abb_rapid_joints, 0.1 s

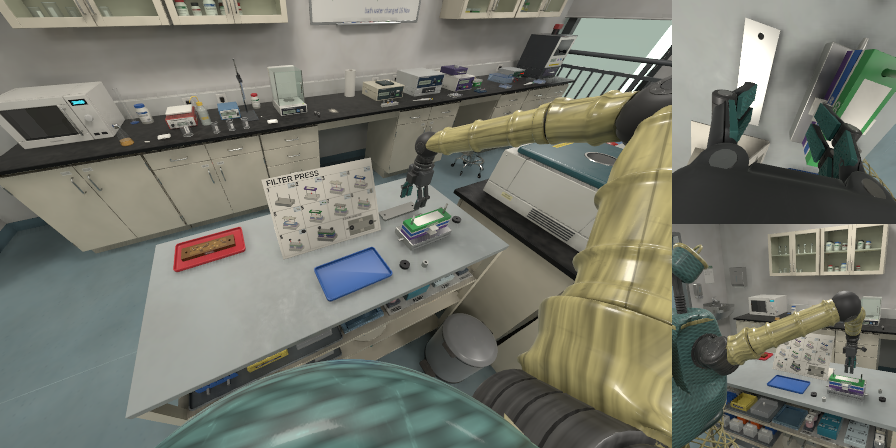R joints 128 51 27 90 -63 -62 -82, 769 -504 117, -2 0 -100, -98 -19 2, 76. Torso joints 684. Base. Head -14 44. Camera 130 -21 687, 70 -17 -69, -24 -97 0
MoveAbsJ [128.4,50.6,26.6,90.4,-63.2,-61.6,-81.9], vmax, fine, tool0;
g_MoveTo 75.7;
Set_torso [684.5];
Set_base [0.0,0.0,0.0];
Set_head [-13.8,44.0];

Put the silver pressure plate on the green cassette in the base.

MoveAbsJ [122.2,47.2,29.9,83.9,-61.2,-60.6,-83.7], vmax, fine, tool0;
